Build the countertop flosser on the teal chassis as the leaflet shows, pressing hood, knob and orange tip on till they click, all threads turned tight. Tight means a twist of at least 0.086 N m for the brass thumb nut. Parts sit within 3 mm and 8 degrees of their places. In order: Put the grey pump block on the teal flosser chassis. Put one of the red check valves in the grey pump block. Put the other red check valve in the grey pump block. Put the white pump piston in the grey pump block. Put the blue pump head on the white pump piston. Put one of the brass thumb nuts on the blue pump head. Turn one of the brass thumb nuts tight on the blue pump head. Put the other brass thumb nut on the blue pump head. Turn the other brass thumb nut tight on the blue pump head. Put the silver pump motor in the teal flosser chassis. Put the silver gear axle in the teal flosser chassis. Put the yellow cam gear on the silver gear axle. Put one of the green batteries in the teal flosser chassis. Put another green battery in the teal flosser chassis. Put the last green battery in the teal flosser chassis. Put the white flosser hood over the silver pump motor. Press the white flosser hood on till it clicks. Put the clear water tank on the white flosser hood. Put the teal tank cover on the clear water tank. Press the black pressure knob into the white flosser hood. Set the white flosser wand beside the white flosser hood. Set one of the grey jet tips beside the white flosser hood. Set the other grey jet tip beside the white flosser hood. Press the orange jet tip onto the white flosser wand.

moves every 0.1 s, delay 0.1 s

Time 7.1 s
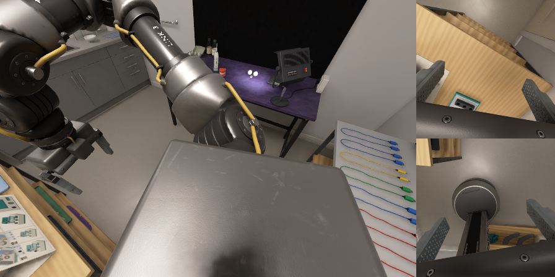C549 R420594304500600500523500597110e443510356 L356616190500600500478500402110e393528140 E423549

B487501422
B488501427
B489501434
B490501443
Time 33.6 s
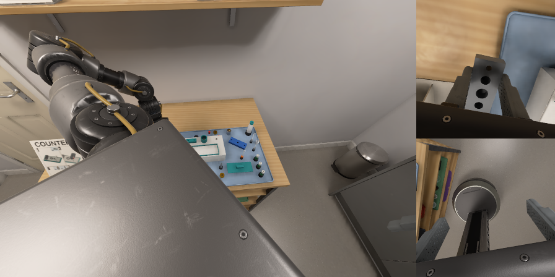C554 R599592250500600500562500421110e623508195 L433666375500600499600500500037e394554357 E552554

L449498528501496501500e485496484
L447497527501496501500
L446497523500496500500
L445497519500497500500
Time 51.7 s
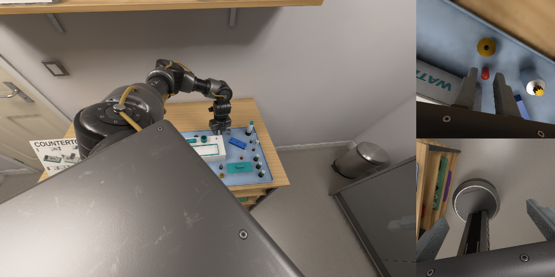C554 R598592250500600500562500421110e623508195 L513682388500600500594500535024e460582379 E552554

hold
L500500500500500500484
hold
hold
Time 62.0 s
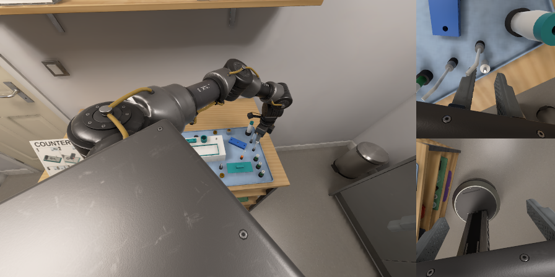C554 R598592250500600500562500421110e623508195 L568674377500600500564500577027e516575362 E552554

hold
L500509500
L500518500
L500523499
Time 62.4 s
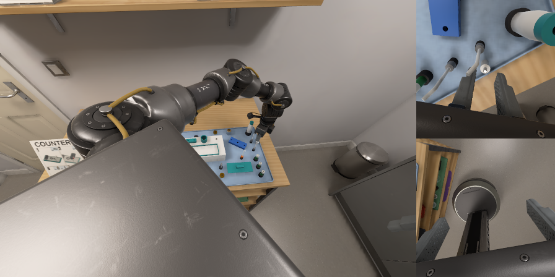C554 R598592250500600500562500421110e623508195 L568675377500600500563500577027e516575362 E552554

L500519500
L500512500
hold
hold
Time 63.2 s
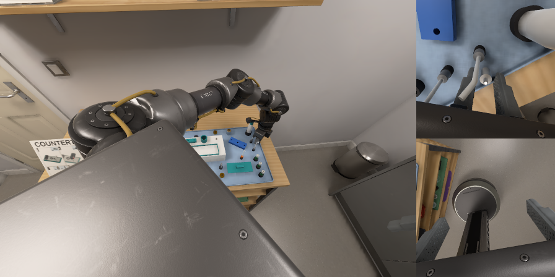C554 R598592250500600500562500421110e623508195 L568682377500600500564500577017e518581359 E552554

hold
hold
hold
L500500500500500500490
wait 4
L500489500
L500476500
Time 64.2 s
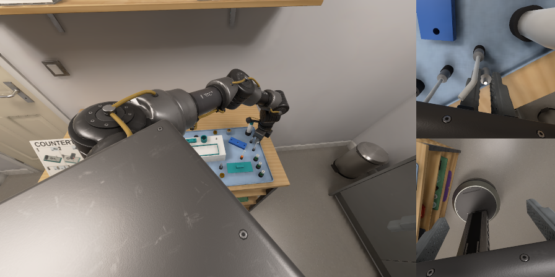C554 R598592250500600500562500421110e623508195 L568682377500600500564500577015e518581359 E552554

L500457501
L499447500e489461518
L498444500
L495449500
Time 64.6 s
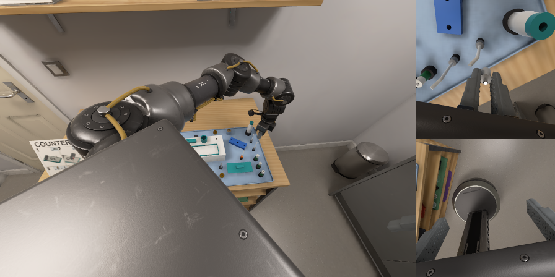C554 R598592250500600500562500421110e623508195 L568667377500600500564499577015e515572364 E552554

L484463500
L471475501
L454488502499502500500
L443495503499503500500
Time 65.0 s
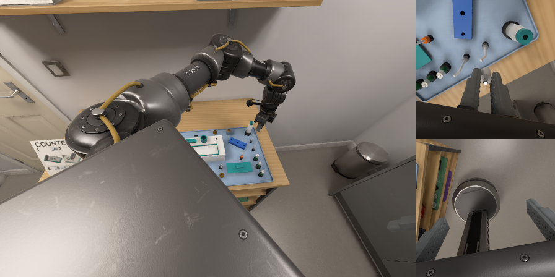C554 R598593250500600500562500421110e622508195 L560653377500600501564500577015e506561371 E552554

L437499503499505500500
L435500503500505500500
L436499502500505501500e440494515
L436500502500505501500e440493511
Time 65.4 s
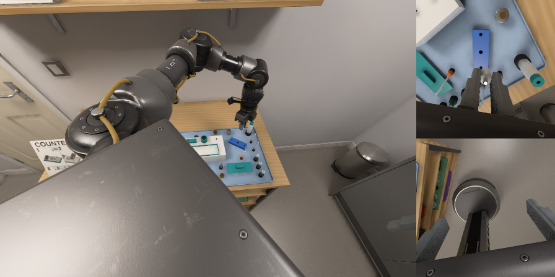C554 R599592250500600500562500421110e623508195 L538653378501600500568499573015e485559380 E552554

L438500502499506501500
L438501503499506500500
L436501503500505500500
L435502503500505500500
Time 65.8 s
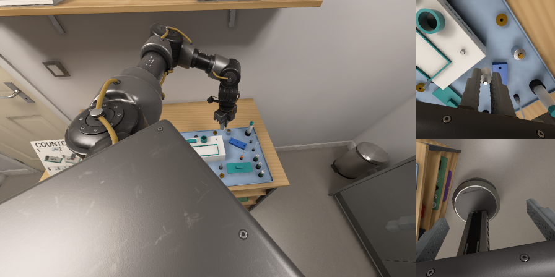C554 R598593250500600500562500421110e623509195 L514653380500600500573500568015e462558384 E552554

L436502503500505500500
L437502503500506501500
L437503503500505501500
L438503502500505501500
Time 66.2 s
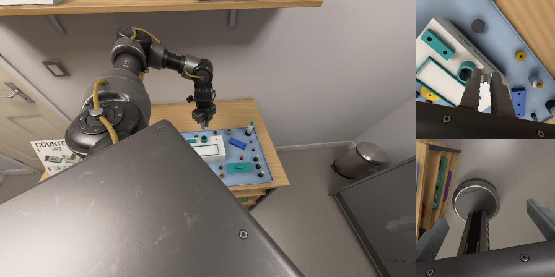C554 R599593250500600500562500421110e623509195 L490654381500600500578500563015e438558381 E552554

L437504502500505500500
L436504503500506500500
L436504503500505500500
L437504503500505500500e449501467
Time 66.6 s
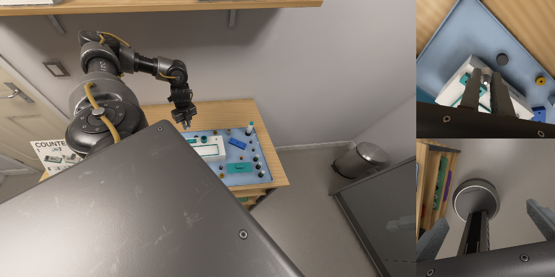C554 R598593250500600500562500421110e623509195 L466656382500600500582500557015e416558373 E552554

L437505503500505500500e453501465
L437506503500505500500e457503464
L437505503500505500500e461501464
L437506502500505500500
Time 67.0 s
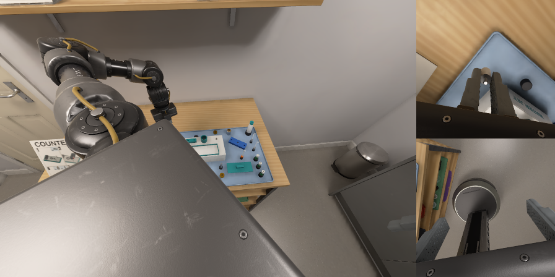C554 R599592250500600500562500421110e623508195 L442657383500600500586500551015e397558360 E552554

L437506502500506501500
L437506503501506501500
L438506503501505500500
L437506503501505500500e481498474
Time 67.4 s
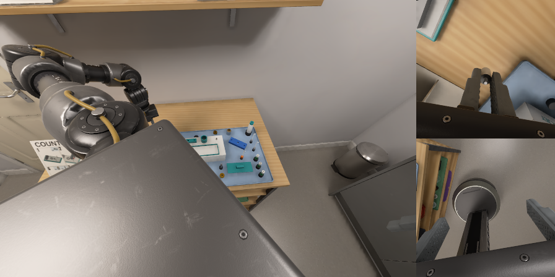C554 R599592250500600500562500421110e623508195 L418659384500600500589500545015e385557348 E552554

L437506503500505500500e486498478
L438506503500505500500e489499484
L441508503500504500500e493500490
L448512502e497502495
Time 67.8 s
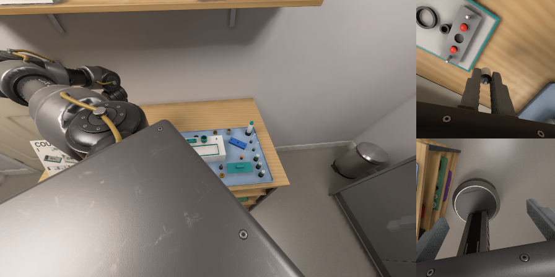C554 R599592250500600500562500421110e623508195 L394662386501600500592500539015e380556339 E552554

L465514502501501501500
L481515501
L495510501
L499504500
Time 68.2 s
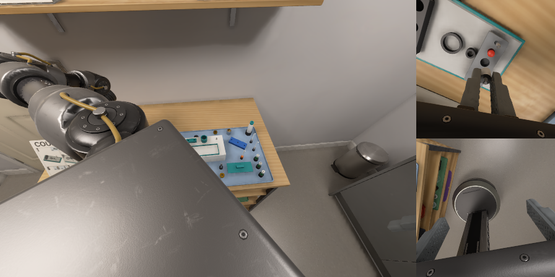C554 R599592250500600500562500421110e623508195 L382667386500600500593500538015e379557339 E552554

hold
hold
hold
L500508500
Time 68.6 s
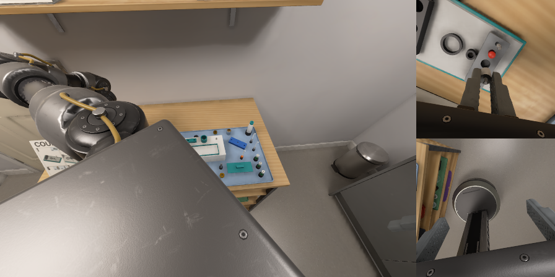C554 R598592250500600500562500421110e623508195 L382667386500600500593500538015e379557339 E552554

L500515500
L500519500
L500517500
L500514499
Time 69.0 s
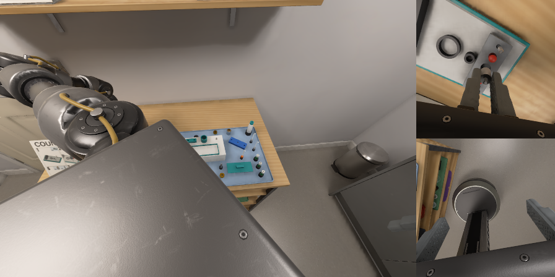C554 R598592250500600500562500421110e623508195 L382673386500600500593500538015e381559341 E552554

L500511499500500500500
L500509499
L500508500
L500506500
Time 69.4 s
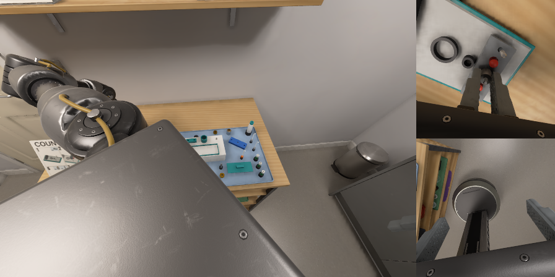C554 R598592250500600500562500421110e623508195 L382677386500600500593500538015e382562343 E552554

hold
hold
hold
L500500500500500500512
hold
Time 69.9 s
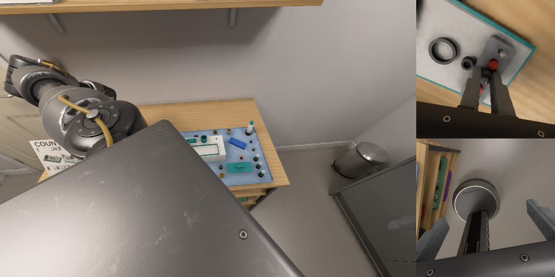C554 R598592250500600500562500421110e623508195 L382678386500600500593500538015e383562344 E552554

hold
hold
L500498499
L500490499
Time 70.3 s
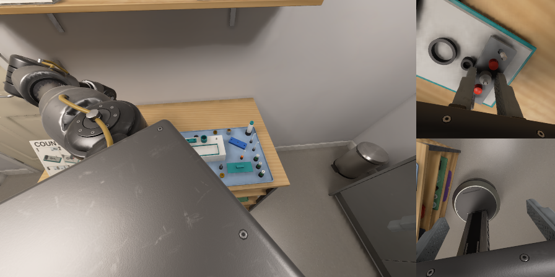C554 R598592250500600500562500421110e623508195 L382678386500600500593500538027e383562344 E552554

L501481499
L508475500e492490490
L517475499500499500500
L533478498500498500500
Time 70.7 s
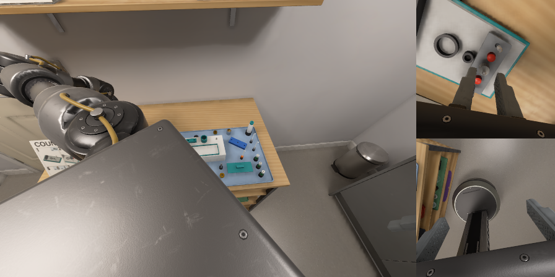C554 R599592250500600500562500421110e623508195 L384671386500600500593500538027e381559341 E552554

L546482497499496500522
L557488497499494500500
L561491497500493500500
L562493496500493500500e512506517
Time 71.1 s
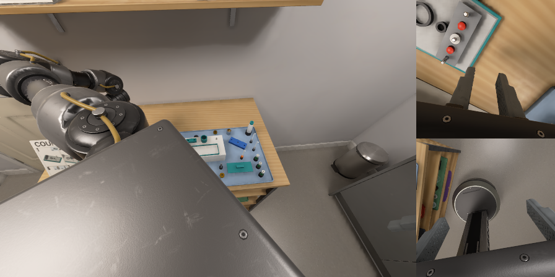C554 R598592250500600500562500421110e623508195 L401665385500600500590500543038e380557341 E552554

L563493496500493499500e514506519
L563494496500492499500e520504526
L562494496500492499500e525502530
L562494496499492500500e530502533
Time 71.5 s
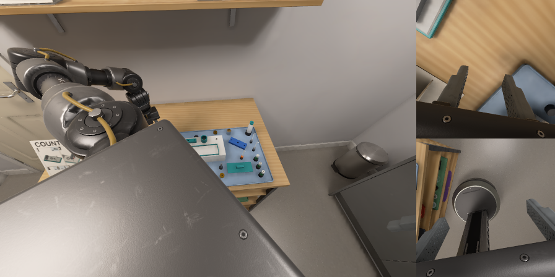C554 R599592250500600500562500421110e623508195 L425663383500600501586500552049e386559348 E552554

L562494496499492500500
L563495497500493500500
L562495496500493500500
L563495496500492499500
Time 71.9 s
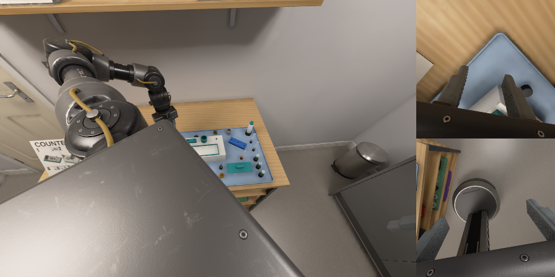C554 R598592250500600500562500421110e623508195 L448661382500600500580500560049e398559361 E552554

L563495496500492499500
L563496496500492500500
L563497496499493500500
L563497496499492500500
